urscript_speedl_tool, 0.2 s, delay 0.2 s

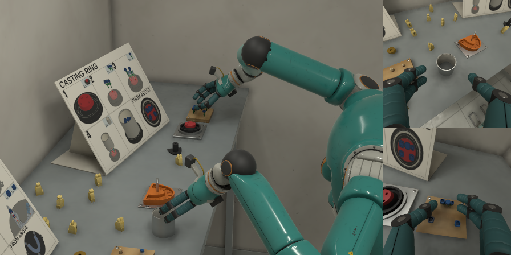R 27 803 1961, -78 62 14, 4 -18 98, 36, tips 0 -27 145, 12 26 146, -12 26 146. L -22 760 1216, -52 71 48, 68 0 73, 80, tips 0 49 145, 12 -48 146, -12 -48 146. Base. Camera 1706, 0 42 91, 100 0 0

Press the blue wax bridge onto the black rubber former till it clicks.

speedl(in_tool([0.001, -0.002, 0.015, 0.00, 0.00, 0.00]), a=5) # right
rq_move(181) # right
set_thumb([0.000, 0.000, 0.000]) # right
set_index([0.000, 0.000, 0.000]) # right
set_middle([0.000, 0.000, 0.000]) # right
speedl(in_tool([0.000, 0.000, 0.000, 0.00, 0.00, 0.00]), a=5) # left
rq_move(93) # left
set_thumb([0.000, 0.000, 0.000]) # left
set_index([0.000, 0.000, 0.000]) # left
set_middle([0.000, 0.000, 0.000]) # left
set_base([0.000, 0.000, 0.00])
